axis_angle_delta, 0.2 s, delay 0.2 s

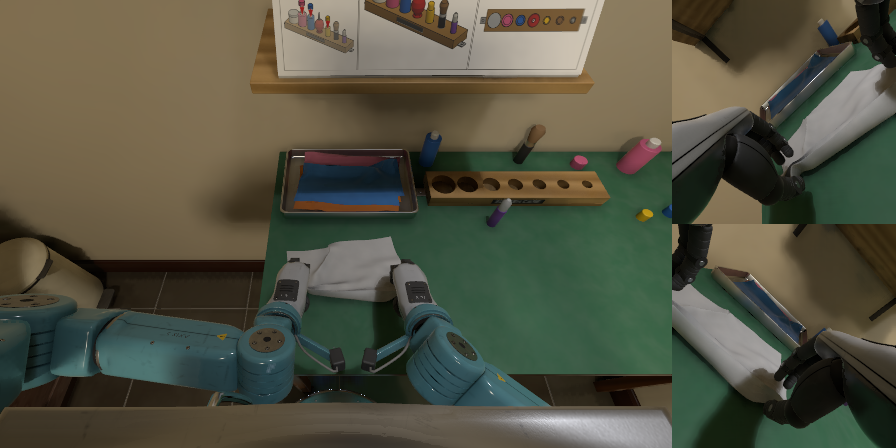R 346 -116 797, 26 -1 -96, 96 -2 26, 27, tips 15 26 124, 21 68 126, 4 68 125. L 348 64 797, 26 -1 -96, -96 2 -26, 27, tips 15 -26 124, 21 -68 125, 4 -68 125. Base. Head 0 57. Camera 134 0 1361, 54 0 -84, 0 -100 0

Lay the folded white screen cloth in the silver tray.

right position: 0.5 0.0 1.8; rotation: 0.01 1.00 0.00 6.1; gripper: 3.0; thumb: 0.0 -0.2 0.0; index: 0.0 0.2 0.0; middle: 0.0 0.2 0.0
left position: 0.6 0.0 1.7; rotation: 0.00 1.00 0.00 6.0; gripper: 3.1; thumb: 0.0 0.2 0.0; index: 0.0 -0.2 0.0; middle: 0.0 -0.2 0.0
